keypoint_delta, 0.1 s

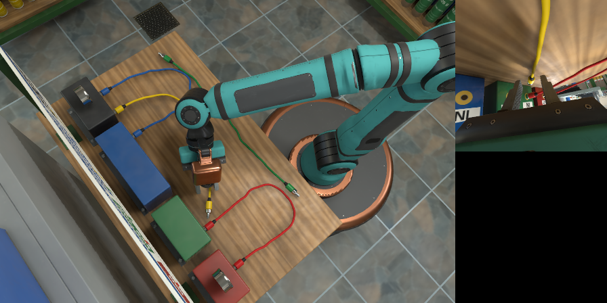R 20 957 226, 15 71 -69, 98 0 21, 38. Camera 990, 7 94 32, 100 -8 0

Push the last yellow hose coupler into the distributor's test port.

R501498492503498498503498500
